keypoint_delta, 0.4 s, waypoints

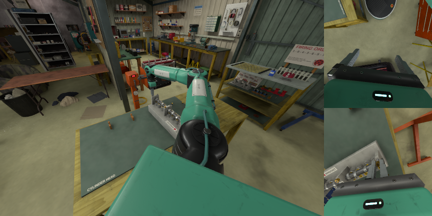R -81 476 795, 0 100 1, -30 -1 96, 11. L -418 95 -223, 1 100 0, 17 -1 -98, 110. Base. Head -66 38. Camera 669, 0 62 78, 100 0 0

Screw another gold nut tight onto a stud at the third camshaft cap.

R499509500497499510504500488 L500500499 B500500500 E500500
